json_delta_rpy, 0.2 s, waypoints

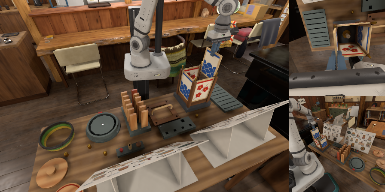R 336 392 338, 0 1 -100, 25 -97 -1, 3. Base. Camera 1044 -35 693, -74 4 -67, 7 100 -2

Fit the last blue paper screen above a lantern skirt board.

{"arm": {"position": {"x": 0.5, "y": -0.7, "z": -88.4}, "rotation": {"roll": 0.1, "pitch": -0.1, "yaw": 0.0}, "grip": 0.00}, "base": {"forward": -0.3, "left": 0.0, "turn_left": 0.0}}
